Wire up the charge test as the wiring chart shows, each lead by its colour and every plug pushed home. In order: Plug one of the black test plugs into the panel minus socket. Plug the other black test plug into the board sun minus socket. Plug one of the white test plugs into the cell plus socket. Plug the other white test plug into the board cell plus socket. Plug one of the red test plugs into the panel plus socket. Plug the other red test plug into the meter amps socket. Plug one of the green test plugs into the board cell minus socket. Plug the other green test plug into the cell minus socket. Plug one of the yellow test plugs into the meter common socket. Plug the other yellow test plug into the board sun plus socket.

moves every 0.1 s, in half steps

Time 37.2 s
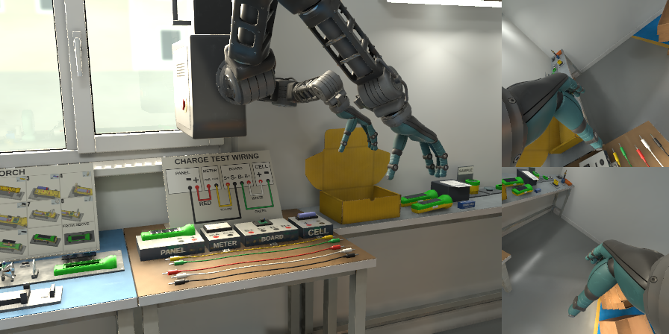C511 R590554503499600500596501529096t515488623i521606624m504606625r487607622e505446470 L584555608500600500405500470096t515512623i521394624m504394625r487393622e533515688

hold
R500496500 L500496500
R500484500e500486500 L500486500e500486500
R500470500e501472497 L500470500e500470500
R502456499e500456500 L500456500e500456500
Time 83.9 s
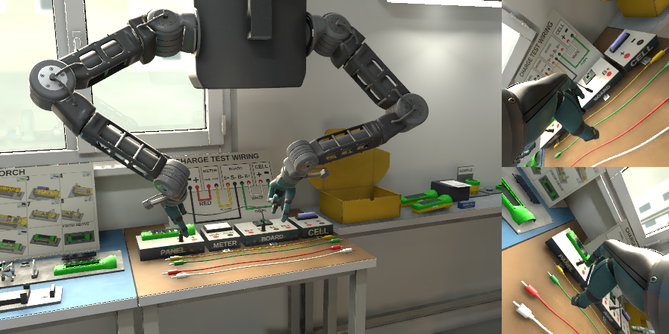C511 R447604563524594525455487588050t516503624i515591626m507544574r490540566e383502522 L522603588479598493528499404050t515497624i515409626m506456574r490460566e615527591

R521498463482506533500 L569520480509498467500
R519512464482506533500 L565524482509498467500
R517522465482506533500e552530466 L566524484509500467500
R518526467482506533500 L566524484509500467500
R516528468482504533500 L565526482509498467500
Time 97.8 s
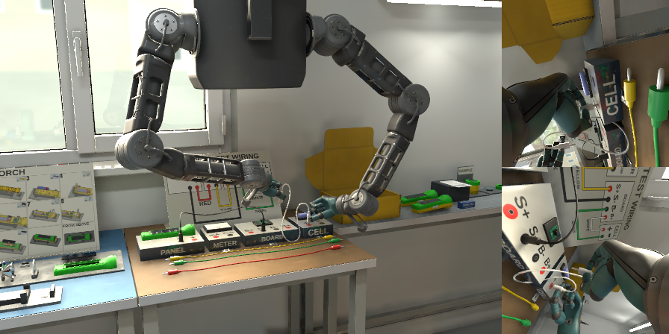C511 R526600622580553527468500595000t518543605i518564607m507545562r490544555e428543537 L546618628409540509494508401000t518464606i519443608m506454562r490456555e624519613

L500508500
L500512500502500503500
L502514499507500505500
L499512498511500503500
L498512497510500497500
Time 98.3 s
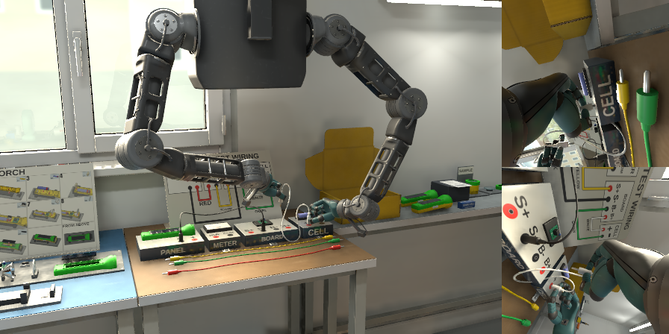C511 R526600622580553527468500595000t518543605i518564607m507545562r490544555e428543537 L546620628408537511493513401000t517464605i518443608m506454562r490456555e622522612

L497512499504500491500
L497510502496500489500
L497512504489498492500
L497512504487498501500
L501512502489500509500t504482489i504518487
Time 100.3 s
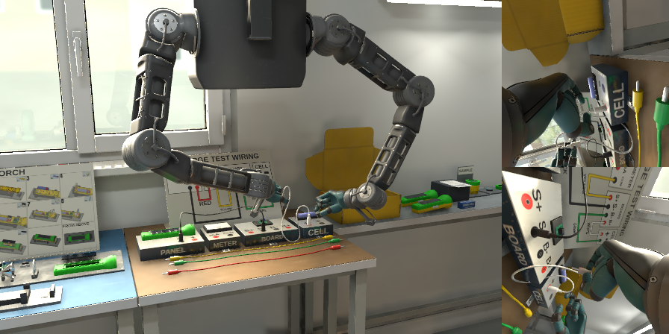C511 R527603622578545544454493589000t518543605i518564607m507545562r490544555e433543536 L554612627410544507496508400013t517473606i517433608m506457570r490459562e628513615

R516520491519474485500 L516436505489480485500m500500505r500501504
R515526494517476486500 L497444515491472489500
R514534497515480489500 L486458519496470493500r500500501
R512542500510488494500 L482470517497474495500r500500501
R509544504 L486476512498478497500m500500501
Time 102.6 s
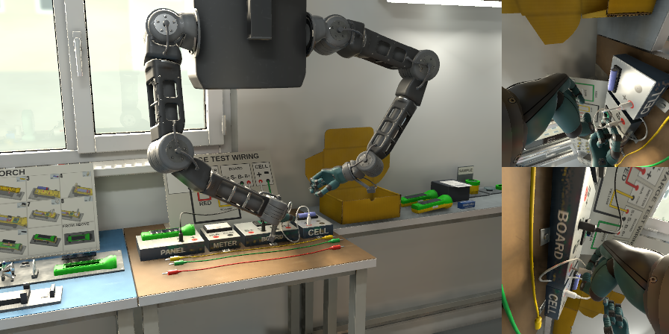C511 R532617623572539557439496579000t518543605i518564607m507545563r490543556e446547545 L551598631418552478526501404013t517473607i517434608m506457574r490460566e635492627

R501504502
R500506500
R500506500
R500506500
R500506500
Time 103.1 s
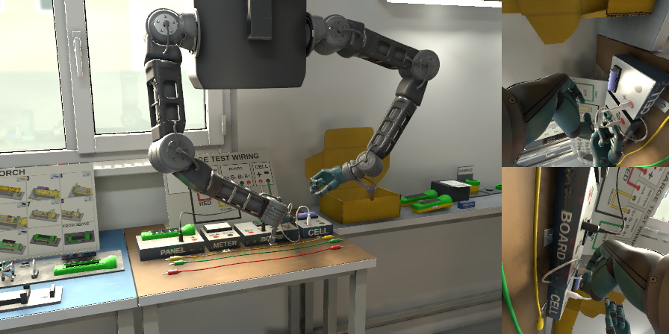C511 R532618623572539557439496579000t518543605i518564607m507545563r490543556e447547546 L551598631418552478526501404013t517473607i517434608m506457574r490460566e635492627

R500506500
R498506501
Rt502509494i501491496
Rt503511493i502489495
Rt503513491i502487494
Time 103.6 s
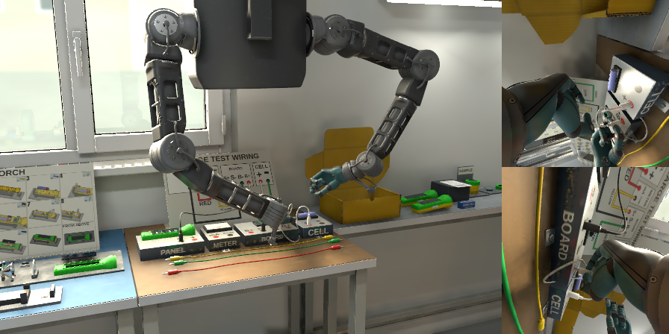C511 R532619623572539557439496579000t517543605i518564607m507545563r490543556e447547546 L551598631418552478526501404013t517473607i517434608m506457574r490460566e635492627

Rt504515490i503486493
R500506500503500501500t504517487i503483491
R499510498504500500500
R497514499506500499500t504518488
R498516497511500499500
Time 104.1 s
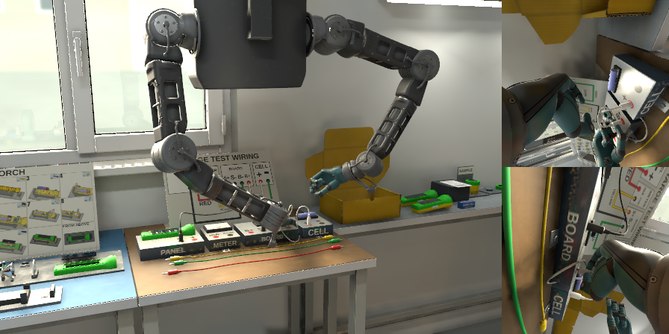C511 R532620623572536559439493579000t517543605i518564607m507545563r490543556e448548548 L551598631418552478526501404013t517473607i517434608m506457574r490460566e635492627

R501514497511500503500
R502512499506500510500
R502512499497500511500
R501512502488500507500
R499512503486500499500
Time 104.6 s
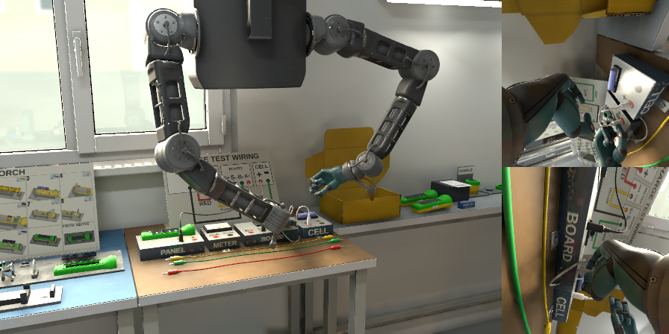C511 R532621623570541559440490579000t516544604i518565607m507545563r490543556e450548549 L551599631418552478526501404013t517473607i517434608m506457574r490460566e635492627

R497512502490500490500
R494514501498500488500t505516489i504482490
R495516498505502488500
R495516496506502494500
R498516497503500505500
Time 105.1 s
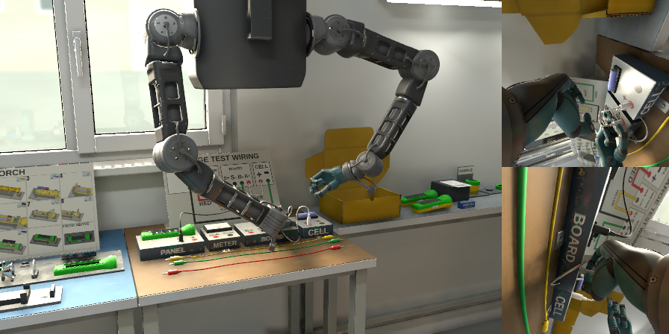C511 R532622623573535559439493579000t515544605i518565607m507545563r490543556e448548550 L551599631418552478526501404013t517473607i517434608m506457574r490460566e635492627

R502510499499500507500
hold
hold
R499508498500500500500
hold
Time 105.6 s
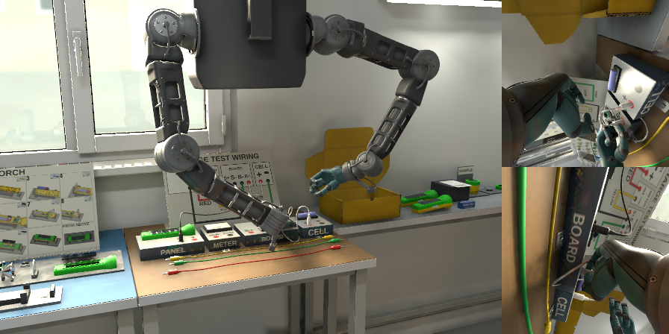C511 R532622623572537559439491579000t515544605i518565607m507545563r490543556e450548550 L551598631418552478526501404013t517473607i517434608m506457574r490460566e635492627

hold
R500504500t503509495i502490496
R500502500t501500500i500499500
R502500499501500502500t500498500i500502500
R501496497t499496501i499504500
R493486492500500500500t499487501i499510500m500499503r500499502 L502500495502500495500
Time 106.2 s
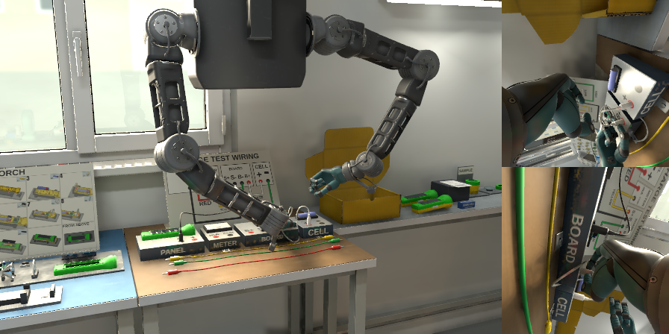C511 R532622623571537559440490579000t515542605i518567608m507545563r490543556e449548549 L551598631418552478526501404013t517473607i517434608m506457574r490460566e635492627

R481474483496500500500t500482501i498511500m500499507r500499505 L504500486501500490500
R470456471490500506500t501486501i499505500m500498507r500499505 L503500477503500485500
R466440464485500511500t502492501i501497500m500500506r500499506 L505502472507498480500
R456442454480502518500i501494500m500500504r500499505 L506500465509498475500
R444456449480502525500m500501503r500499504 L507502459511498471500
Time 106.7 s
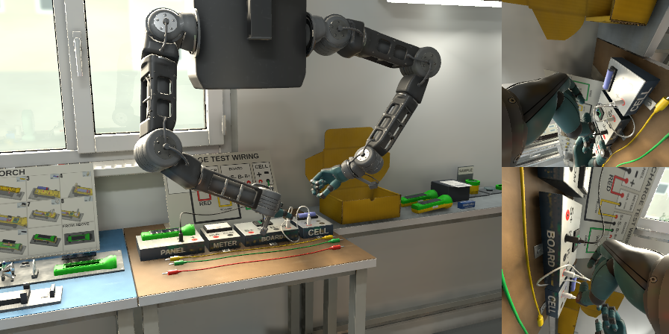C511 R524611614569549554441495580019t516524607i517573608m507543572r490541564e439543533 L553599625427565480527501404013t517473607i517434608m506457574r490460566e636490626

R435470445483504530500 L507502455510500469500
R435478445484504532500t500504500i500495500m500500501 L507502455509500467500
R436482447483504535500t500504498i500496498 L508502457509498467500
R436484447483504535500t500503500i500497500 L507504455511498466500
R436486447483504535500t501503498i501495498m500500499 L505504456512498468500
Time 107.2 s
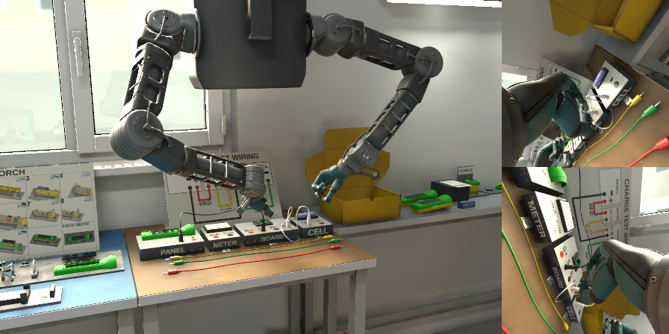C511 R507606599553575541446493584013t517527606i517567607m507544574r490540566e431530515 L556600614449585487528502404013t517473607i517434608m506457574r490460566e636492622

R435486445483504535500t501509497i502489496m500500497r500500497 L505504456510498469500
R438486446483506535500t500499500i500499500m500500501r501500500 L508504457509498467500
R438486446485506534500t500497502i499505503r500500501 L508504457511498466500
R436486447485504534500r500500502e484458468 L504510461511498466500e490540457
R436490447483504535500 L503516469509498467500
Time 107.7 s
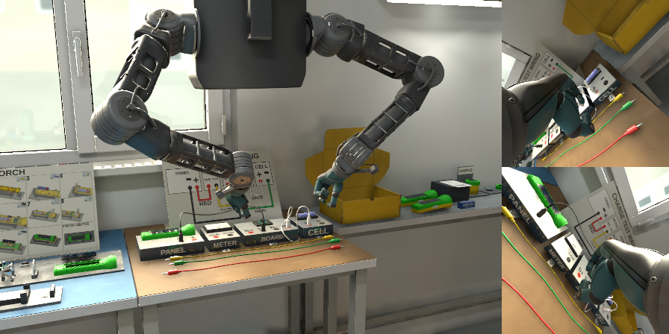C511 R489603584529592526453490588012t517528606i517566608m507543574r490540566e425519505 L558602603476597495531503405013t517473607i517434608m506457574r490460566e634500614

R441502448482504533500 L504524475509498467500
R445516455483504535500 L503528480512498468500
R446528457483504535500 L500530479512498468500
R448532456482506533500 L502530478509500467500
R448534456482506533500 L500530479509500467500
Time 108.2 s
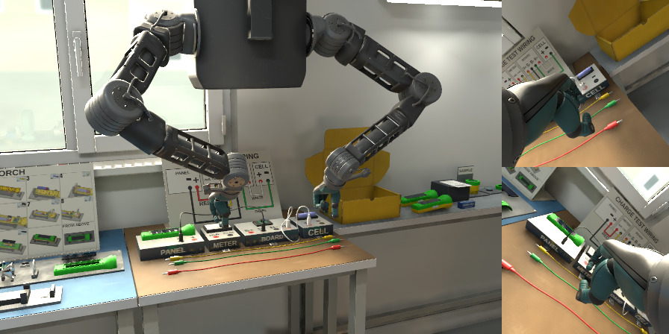C511 R473607570500600509459492591013t517527607i517567608m507543575r490540566e424514502 L560609597505600504533502406013t517473607i517434608m506457574r490460566e628513604

R448534456483504535500 L501530481510498469500
R448534456483504535500 L500530479510498469500
R449534458482504533500e497516511 L503530480509498467500
R446534457482506533500e497520515 L500532479509498467500
R444536458483506535500 L499532482510500469500
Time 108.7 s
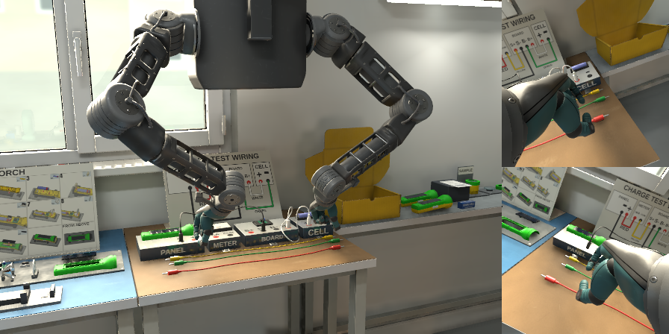C511 R458616558470595494466495594013t517527607i517567608m507544575r490540566e425517504 L562617592533594514535501406013t517473607i517434608m506457574r490460566e618525593

R451534457484504532500 L500530484509500472500
R456534463484504529500e508520514 L502532487507500476500
R466538480488502520500e500530525 L499536498505500484500
R477544497493502513500e504532528 L497538506502500492500
R490538506 L498532508
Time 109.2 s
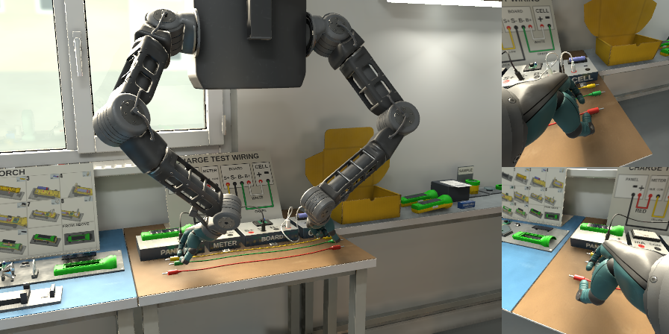C511 R447625550449585485469499595013t517527607i517567608m507544575r490540566e427523508 L562626590549585519535501407013t517473607i517434608m506457574r490460566e607533587

R498526505498500501500 L498522505
R499516503 L497514504
R499510503 L497508504
R499506503 L499504503
L500502500
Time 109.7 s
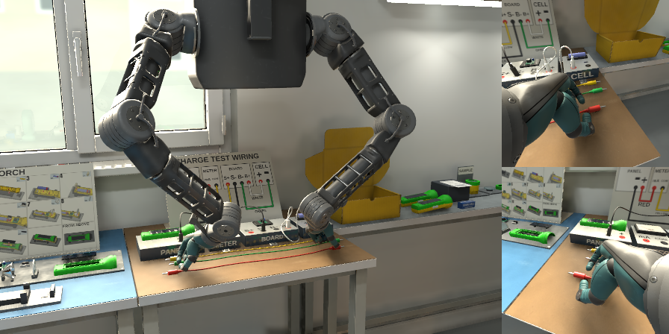C511 R446630551449584484469500595013t517527607i517567608m507543575r490540566e428525510 L562629592549585519535501406013t517473607i517434608m506457574r490460566e605534587

hold
hold
hold
R493504504 L506504506
R485508506 L512508514500504500500
R478512510 L518512520500506500500
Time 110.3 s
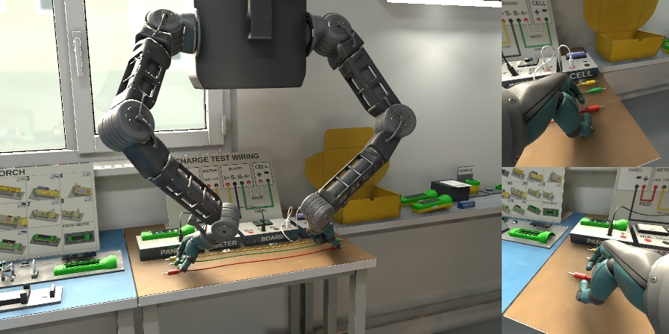C511 R445631552449585484469500595013t517527607i517567608m507544575r490540566e428525511 L563630593549585519535501406013t517473607i517434608m506457574r490460566e605534588

R477516508500502500500 L519514522500506500500
R484518504 L515518515500504500500
R492520502 L508520509
R498516501 L502518503500502500500
R498514501 L501514502
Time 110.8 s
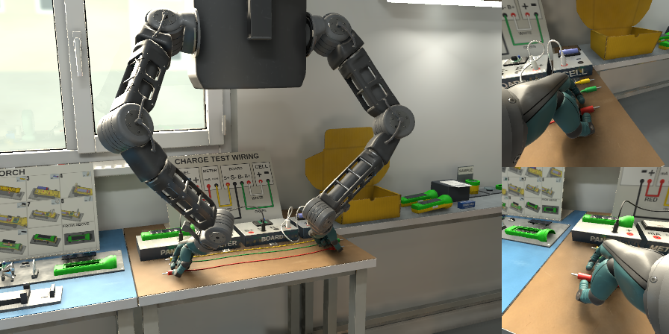C511 R441635553449584484470500595013t517527607i517567608m507544575r490540566e427527513 L566635596550585517531501405013t517473607i517434608m506457574r490460566e605535589

R500510500 L500512500
R500508500 L499508498
L500506500
R500504500
Rt499505500i500495500 Lt499495500i500505500
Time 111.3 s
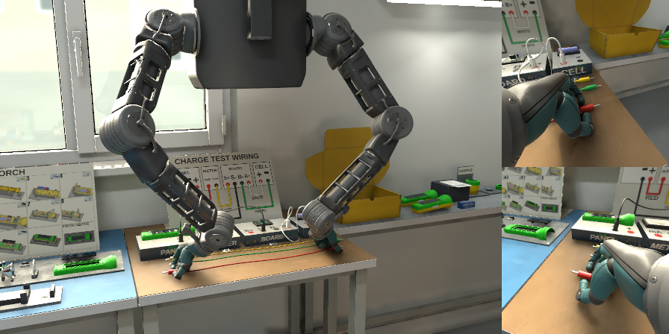C511 R441636553449584484470500595013t518527606i518567608m507543575r490540566e427528513 L566636596550585517531501405012t518473606i518434608m506457574r490460566e604535589

R500504500
Ri500495500 Li500505500
Ri500495500 Li501505500
hold
Rt499502500i500495500 Lt499498501i501504501
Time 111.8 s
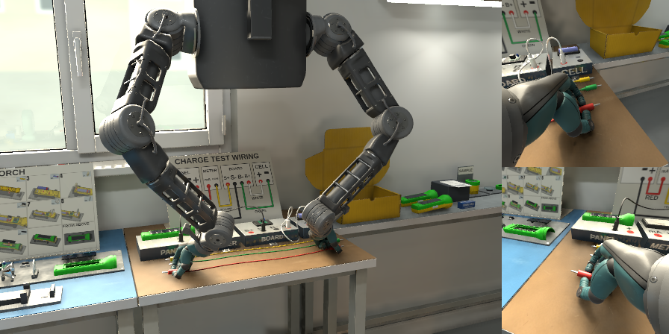C511 R441636553449585484470500595004t518532606i518560607m507543574r490540566e427528513 L566636596550585517531501405004t519468606i519441607m507457574r490460566e604535589

Rt499503500i500496500 Lt499497501i500504501
Rt499503500i500496500 Li500504500
Rt499501499i500498499 Lt499498499i500503499
Rt500505497i501494497m500500497r500500498 Lt499493496i501507496m500500497r500499498
Rt500510494i502490494r500500497 Lt500488494i502511494r500500497
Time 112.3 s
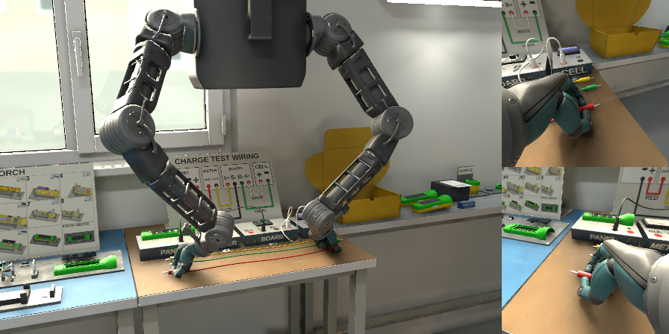C511 R441636553449585484470500595001t518534606i519557607m507544574r490540565e427528513 L566636596550585517531501405001t519466606i519443607m507457574r490460565e604535589

Rt501511495i502490494m500500497r500500497 Lt500488494i502512494m500500497r500500497
Rt501511495i502489494m500500497r500500497 Lm500500497r500500497
Ri502489495m500500497r500500497 Lm500500497r500500497
Rm500500497r500500497 Lt500488495m500500497r500500497
Rm500500497r500501497
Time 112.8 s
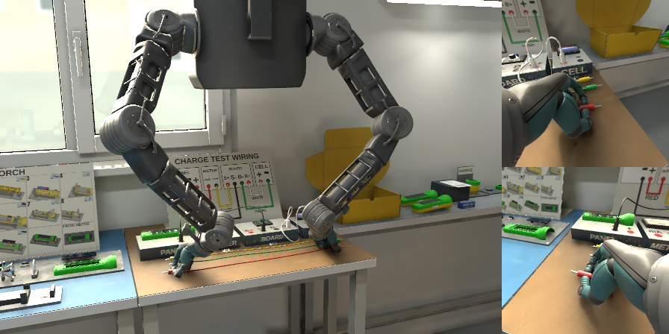C511 R441637554449585485470499595000t518535605i519556607m507544569r490540560e428528513 L566636596550585517531501405000t519465605i522443608m507456568r490460560e604536589

Li499513492m500500497r500499497
Rm500500497r500501497
Rt501513494i503488493m500500497 Lt501486493i500514491m500500497r500499498
R499496498t502517490i504484489r500501498 L499498498t502482490i503518488r500499498
R499488498t502518490i504483489m500501498 L499490498t502481489m500499498
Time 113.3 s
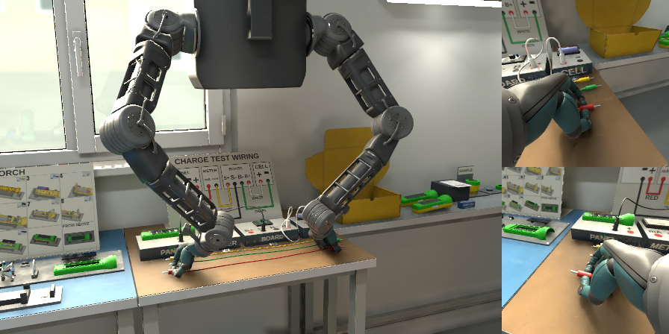C511 R441636553449585484470500595000t518535605i519556607m507544564r490542556e427528513 L566636596550585517531501405000t518465606i519444608m507456564r490458557e604535589

R501476497i504483490r500501499 L501478497t502482490r500499499
R503468496t501513493i503487493m500501498r500501499 L501468497t502486493i502514492m500499498
R507464492t500509496i501491496 L501464490t502491496i502510495m500499498r500499499
R509464488 L500464484m500499499
R511470487i502491495 L498470480
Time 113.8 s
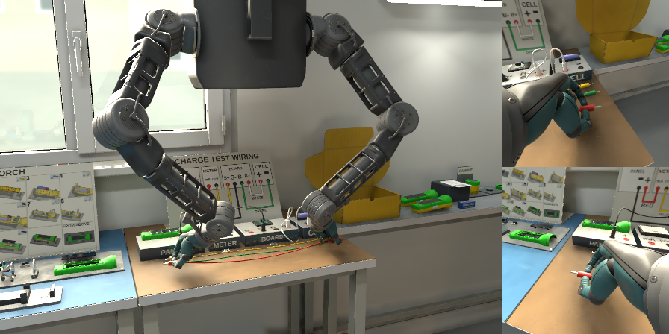C511 R443628552449585484470500595001t518535606i518556608m507545562r490543555e425524510 L566628594550585517531501405001t517465606i520444609m507455562r490457555e608532589

R510476490t501509496m500500501 L497478483
R506488494 L498486492
R503496496
L500500500
hold
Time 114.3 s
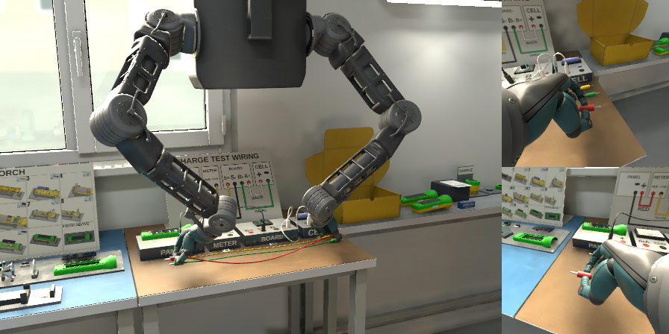C511 R444625550449585484470500595001t518535606i519556608m507545563r490543555e424522508 L566625592550585517531501405001t517465606i520444609m507454562r490457555e609531588

R498500501 L498500501
R498492505502500495500 L488492502499500507500
R500484512504500486500 L475482505498502517500
R499474519506500478500 L463472507497502527500
R499468523508500473500 L455466509498504533500
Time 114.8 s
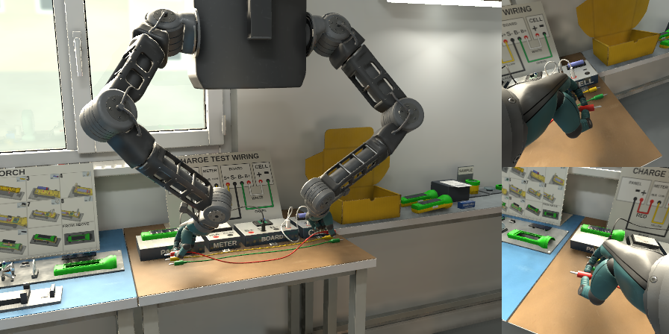C511 R444621553459590487470500595001t518535606i519556608m507545563r490543555e419519508 L559621593538591515530503405001t517465606i520444609m507454562r490457555e611530589

R499464526510500469500 L450462509499504535500
R499462526510498469500 L448460509498504538500
R499462526509498467500 L448462509498504538500
R499464526509500467500e425470526 L449462510498504538500
R497464527512500468500e425470530 L449462510498504538500
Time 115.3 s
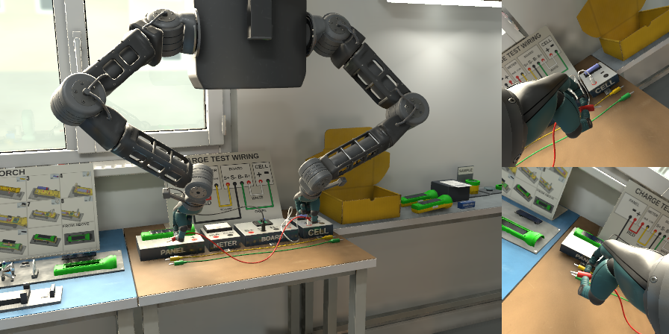C511 R445613560484598495469500595001t518535606i519556608m507545563r490543555e402510510 L546612595509599512524509403001t517465606i520444609m507454562r490457555e616527593

R497464527510500469500 L449462510498502538500
R499464526510500469500 L449464508498502538500
R499466526510500469500 L448464509498504538500
R497466527510500469500 L447464511498504538500
R497466527509500467500 L446466510497504536500
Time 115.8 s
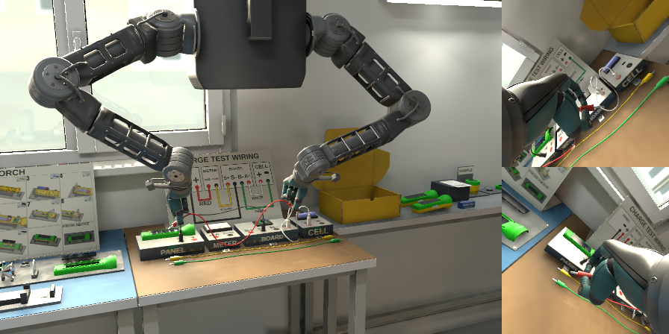C511 R445603568514599506469499595001t518535606i519556608m507545563r490543555e386501517 L529601597473596510516515402001t517465606i520444609m507454562r490457555e619525597

R499470528509500467500e446466546 L439478509497504536500
R499476531509498467500 L427492509498504538500t502490495i500509495r500500501e482518496
R497488536510498469500 L418504509498502538500
R500498537510500469500 L413510508498502538500
R499502539512500468500 L409514510498504538500
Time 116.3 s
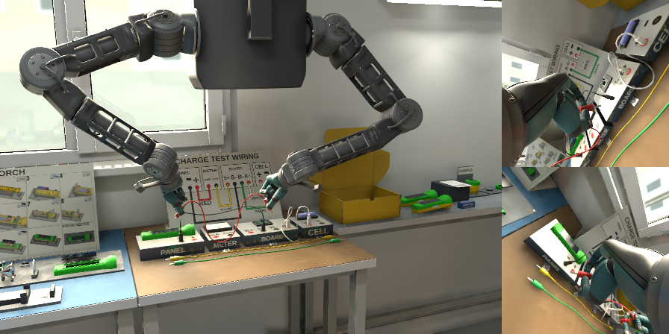C511 R446598577542590515468499595001t518535606i519556608m507545563r490543555e376494526 L508600599443582509508516402001t517465606i519444608m507454562r490457556e613530597

R497502540511500466500 L409514510496504539500t503488494i502511494m500500501
R497504540509500467500e483498528 L411514509496504539500t502490495i501509495
R500504541509500467500 L411514509497504536500
R500504541509500467500 L409514510497504536500
R500504537509500467500 L409514510498502538500t502489494i502510494
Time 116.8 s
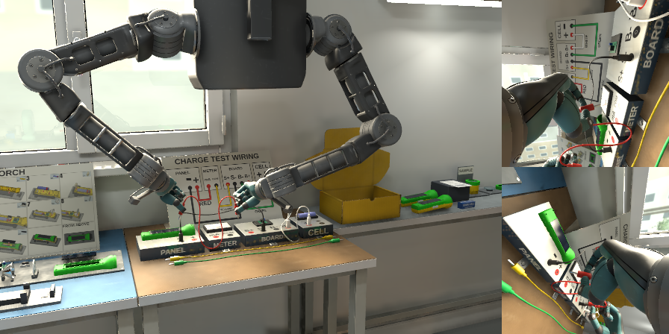C511 R447599588566572522468499595001t518535606i519556608m507545563r490543555e373494532 L482603602419558510498515401001t518465606i518444609m507454563r490457556e598541596

R501504534508500470500 L415520508497502536500t501490495i502509495
R500504532507498476500t502509496 L424528508496502530500t501488494i502511494
R500502525504498479500 L447538504496502518500t502486492i503513492
R500502521505500484500 L471544502499500507500t502484491i503514491
R502502515505500488500 L489540501
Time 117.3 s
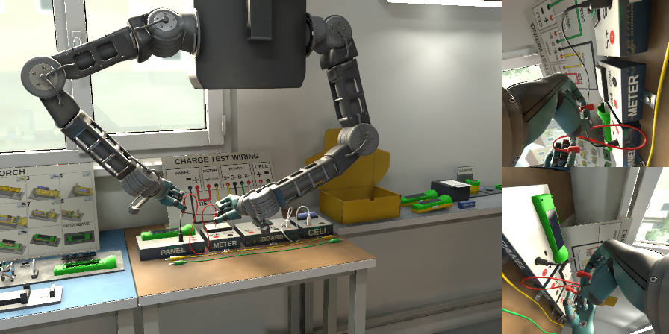C511 R447599596578557526468500595001t519534606i519556608m507545563r490543555e373497534 L468612603410543510495513401001t518465606i518444608m507454563r490457556e581547598

R501502511502500492500 L496528500500500500500t501489494i502510494m500500499r500500499
R501500506502500495500 L497518499t501490495i502509495
R500500504501500497500 L499512498
R499500503
L500502500r500500501
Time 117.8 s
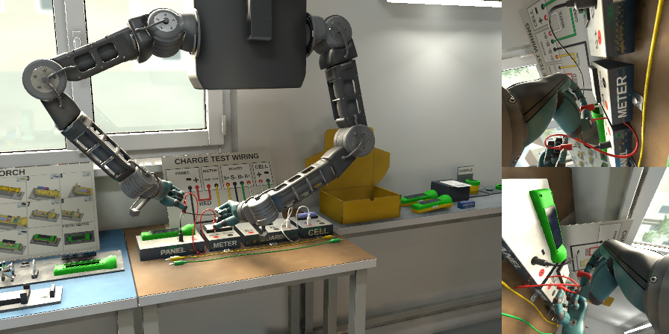C511 R447599597580554527468500595001t519534606i519556608m507545563r490543555e373498535 L467615603410543511494513401001t518465606i520444609m507454562r490457555e578548598

hold
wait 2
L501502497498500497500
L501504497494500494500
L503504496493500492500
L503504496493500492500
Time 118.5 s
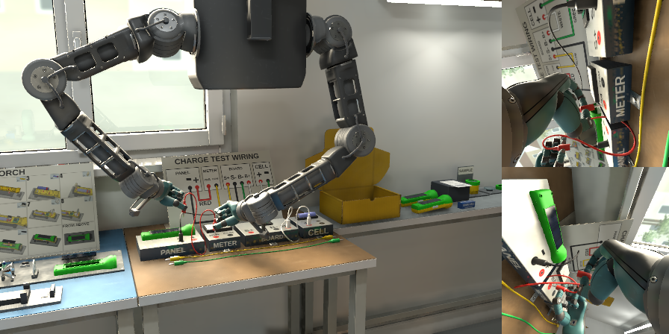C511 R447599597580554527468500595001t519534606i519556608m507545563r490543555e373498535 L467616602411545509495510401001t518465606i520444609m507454562r490457556e579548597

L501506497496500493500
L499506498
L500504500
L500504500
L500506500
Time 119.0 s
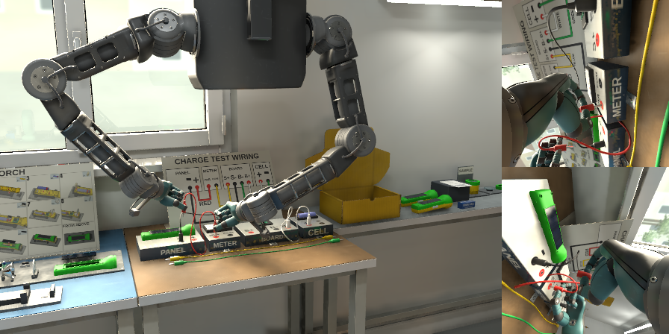C511 R447599597580554527468500595001t519534606i519556608m507545563r490543555e373498535 L468617602413549508495508400001t518465606i520444609m507454562r490457556e579548596

hold
L500506500
hold
L500506500
L500506500
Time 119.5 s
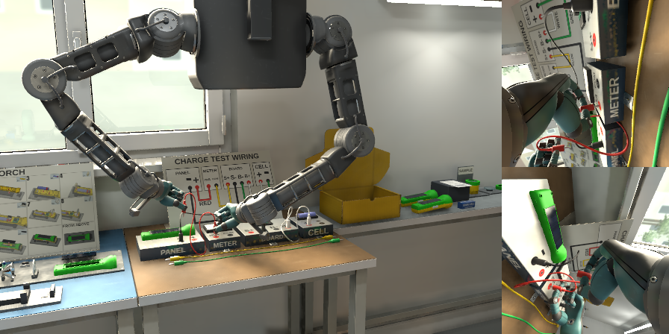C511 R447599597580554527468500595001t519534606i519556608m507545563r490543555e373498535 L467619602413549508495508400001t518465606i520444609m507454562r490457556e578548596

L500506500i501510494m500500501
Lt501487493i501512492
Lt502485492i502514491
Lt502484491i501516490
Lt503481488i502518487
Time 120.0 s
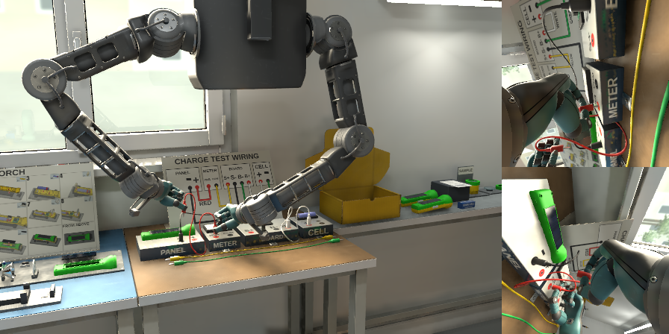C511 R447599597580554527468500595001t519534606i519556608m507545563r490543555e373498535 L467619602413549508495508400001t517465606i518444608m507454563r490457556e577548596

L502506499502500503500t504480488i504519488
L503512496507500508500
L504516495509500509500i504519487
L503514496511500508500
L501512497509500500500
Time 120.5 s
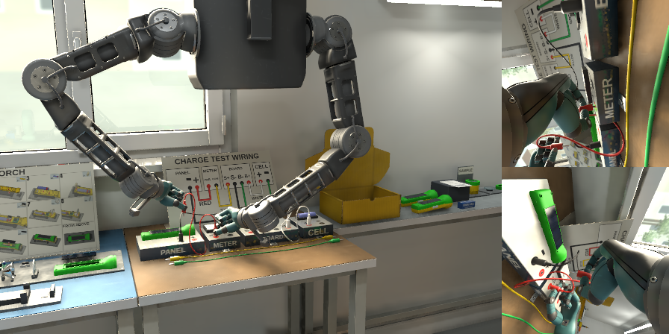C511 R447599597580554527468500595001t519534606i519556608m507545563r490543555e373498535 L468620602411543511494514401000t516464606i518444608m507454563r490457556e575549597

L498512497509500491500
L497512499500500488500
L497512502491500489500
L499512503486500496500
L502514503487500505500
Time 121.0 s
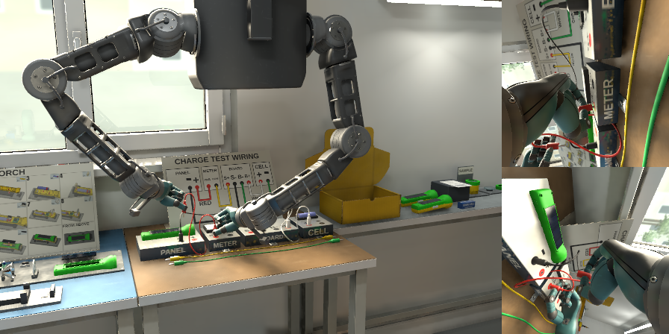C511 R448599597580554527468500595001t519534606i519556608m507545563r490543555e373498535 L467621602414549511495513401000t515464605i519444608m507454563r490457556e575549596

L505516502493500513500
L506516499502500515500
Rt502508497i501491494 L503514496506500506500
L498508497506500494500
hold
